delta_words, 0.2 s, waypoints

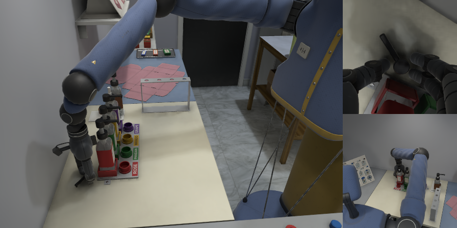R -294 686 652, -1 100 1, -48 -1 88, 32, tips 0 -28 176, 15 27 178, -15 27 178. Base. Camera 710, 0 55 83, 100 0 0

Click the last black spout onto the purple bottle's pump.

R right 1 down 1 near 1 tipaway 0 close 21t500512500i500488500m500489500 B500500500
